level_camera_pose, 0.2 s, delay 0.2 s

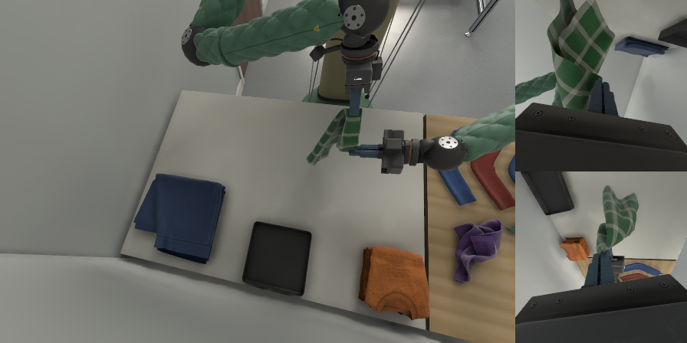R 165 512 345, 10 93 -36, 20 34 92, 2. L 190 654 301, -95 24 21, -21 0 -98, 2. Base. Camera 881, -12 93 36, 99 13 0
R541628336510593464520534592002 L547664325405524521479500402002 B500500500

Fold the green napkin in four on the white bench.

R541628336511592464520534592000 L549663325406527521479500402000
